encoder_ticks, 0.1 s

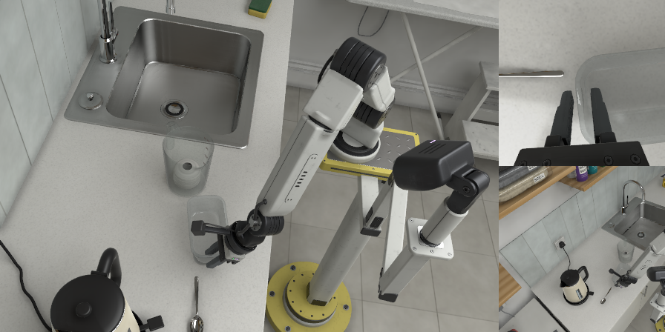R joints -58 35 115 -67 25 -77, 415 353 956, 50 6 -87, 26 -96 9, 19. Camera 404 868 1941, -3 -62 -78, -99 -11 13
1384,2448,3355,1284,2337,1173,19

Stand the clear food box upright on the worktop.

1385,2448,3355,1280,2334,1177,40
